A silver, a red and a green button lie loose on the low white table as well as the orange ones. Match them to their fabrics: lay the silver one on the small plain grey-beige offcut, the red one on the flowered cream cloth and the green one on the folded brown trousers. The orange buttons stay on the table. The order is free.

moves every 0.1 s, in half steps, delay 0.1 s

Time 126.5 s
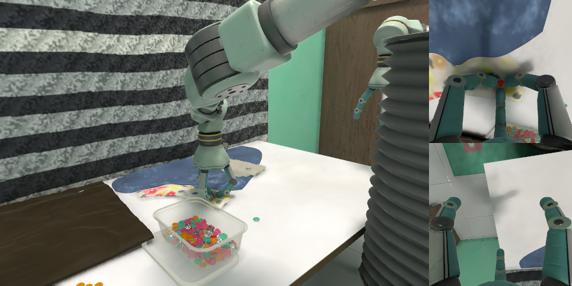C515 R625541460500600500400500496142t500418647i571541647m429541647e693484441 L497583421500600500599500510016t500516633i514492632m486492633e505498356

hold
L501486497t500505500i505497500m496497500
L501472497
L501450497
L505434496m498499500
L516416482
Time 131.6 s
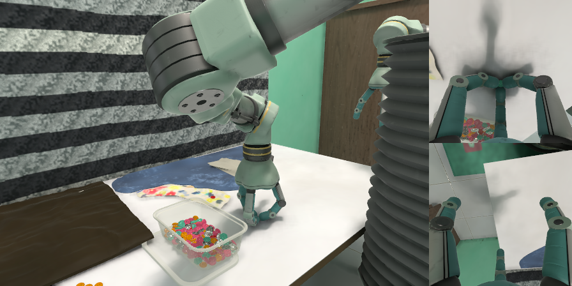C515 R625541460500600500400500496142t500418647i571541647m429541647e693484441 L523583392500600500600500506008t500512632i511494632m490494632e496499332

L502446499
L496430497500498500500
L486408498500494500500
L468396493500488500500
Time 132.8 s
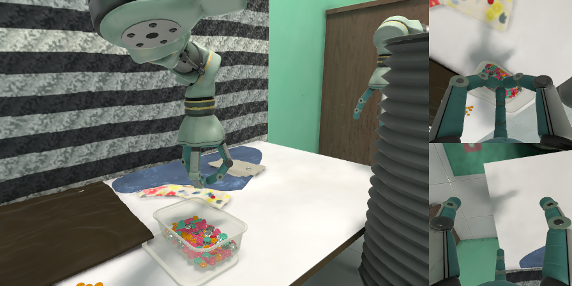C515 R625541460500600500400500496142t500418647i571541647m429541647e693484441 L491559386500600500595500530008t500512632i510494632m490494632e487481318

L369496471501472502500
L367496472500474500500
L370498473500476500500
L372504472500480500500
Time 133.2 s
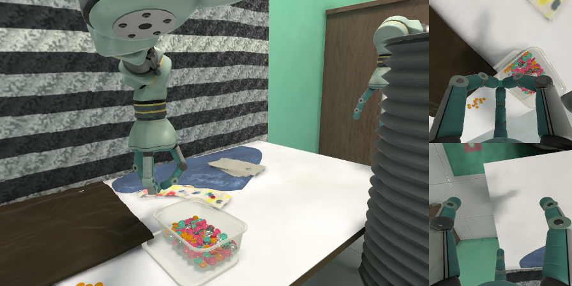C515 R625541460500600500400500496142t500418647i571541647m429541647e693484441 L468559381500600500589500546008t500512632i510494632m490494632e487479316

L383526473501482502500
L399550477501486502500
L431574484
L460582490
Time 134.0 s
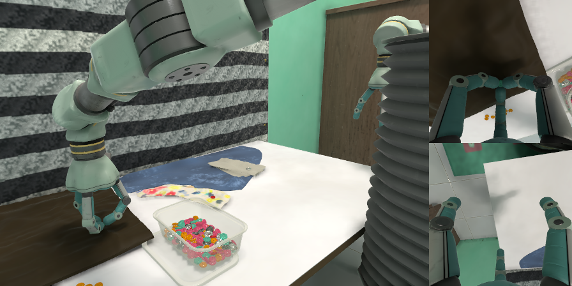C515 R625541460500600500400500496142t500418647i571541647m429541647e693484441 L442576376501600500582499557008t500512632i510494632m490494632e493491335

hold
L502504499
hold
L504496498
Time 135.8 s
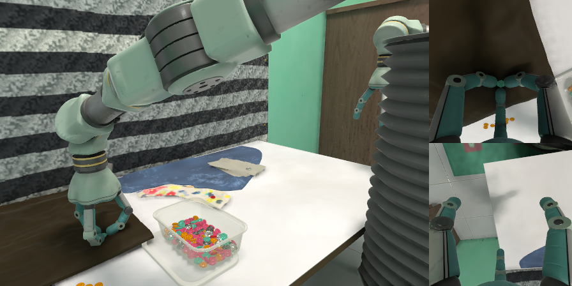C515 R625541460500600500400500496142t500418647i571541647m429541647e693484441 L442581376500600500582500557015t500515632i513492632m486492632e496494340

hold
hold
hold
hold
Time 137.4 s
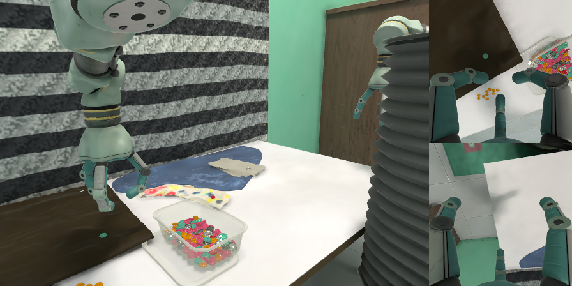C515 R625541460500600500400500496142t500418647i571541647m429541647e693484441 L453559370500600500582500557045t500530633i526485632m473484632e486478312

L504494498
hold
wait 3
L498498501
hold
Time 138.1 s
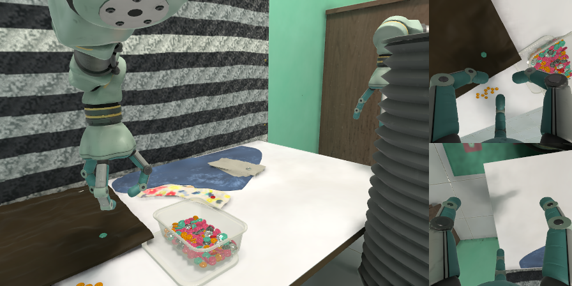C515 R625541460500600500400500496142t500418647i571541647m429541647e693484441 L453558370500600500582500557045t500530633i526485632m473484632e486477311

hold
hold
hold
hold
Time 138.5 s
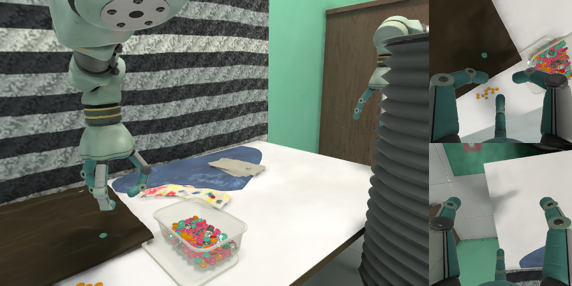C515 R625541460500600500400500496142t500418647i571541647m429541647e693484441 L453558370500600500582500557045t500530633i526485632m473484632e486478312

hold
hold
hold
hold
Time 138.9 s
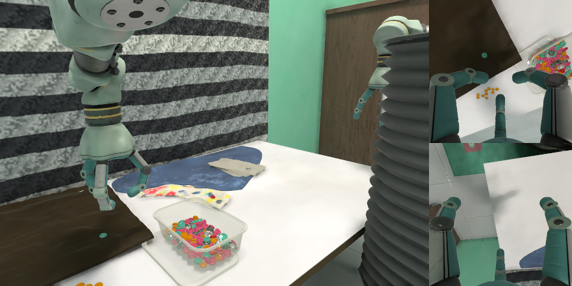C515 R625541460500600500400500496142t500418647i571541647m429541647e693484441 L453558370500600500582500557045t500530633i526485632m473484632e486478312

done
